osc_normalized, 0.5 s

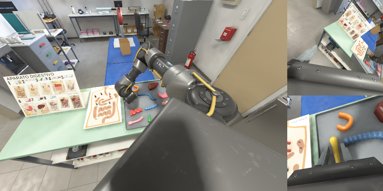R 528 -398 874, 51 -43 -74, -65 -76 0, 36. L 376 432 1214, 72 -30 -63, -13 -95 29, 110. Base. Head -50 49. Camera 101 -60 1491, 42 -51 -75, -77 -64 0

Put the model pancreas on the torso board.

[0.001, -0.003, -0.048, 0.000, 0.000, 0.000, 0.34, 0.000, 0.000, 0.000, 0.000, 0.000, 0.000, -1.00, 0.000, 0.000, 0.000, 0.000, 0.000]
